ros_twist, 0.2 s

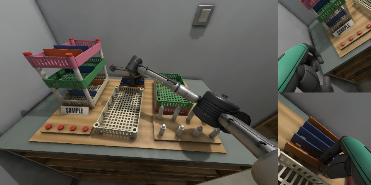R 645 -30 940, 7 -1 -100, 99 -14 7, 0, tips 15 37 125, 24 52 126, 6 53 126, -10 40 66, -21 39 60. L 227 445 1112, 0 0 -100, -99 15 0, 19, tips 17 -23 107, 17 -71 107, 7 -44 74, -10 -40 66, -21 -39 60. Base. Camera 149 -9 1294, 76 -9 -65, -10 -99 1

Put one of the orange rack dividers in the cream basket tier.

right_twist: {linear: {x: -0.058, y: 0.015, z: 0.164}, angular: {x: 0.00, y: 0.01, z: -0.07}}
right_gripper: {position: 0.000}
right_thumb: {thumb_x: 0.007, thumb_y: 0.070, thumb_z: -0.033}
right_index: {index_x: -0.008, index_y: -0.027, index_z: -0.014}
right_middle: {middle_x: 0.000, middle_y: -0.031, middle_z: -0.018}
right_ring: {ring_x: 0.000, ring_y: 0.000, ring_z: -0.012}
right_little: {little_x: 0.002, little_y: -0.002, little_z: -0.014}
left_twist: {linear: {x: 0.000, y: 0.000, z: 0.000}, angular: {x: 0.00, y: 0.00, z: 0.00}}
left_gripper: {position: 0.019}
left_thumb: {thumb_x: 0.000, thumb_y: 0.000, thumb_z: 0.000}
left_index: {index_x: 0.000, index_y: 0.000, index_z: 0.000}
left_middle: {middle_x: 0.000, middle_y: 0.000, middle_z: 0.000}
left_ring: {ring_x: 0.000, ring_y: 0.000, ring_z: 0.000}
left_little: {little_x: 0.000, little_y: 0.000, little_z: 0.000}
cmd_vel: {linear: {x: 0.000, y: 0.000}, angular: {z: 0.00}}
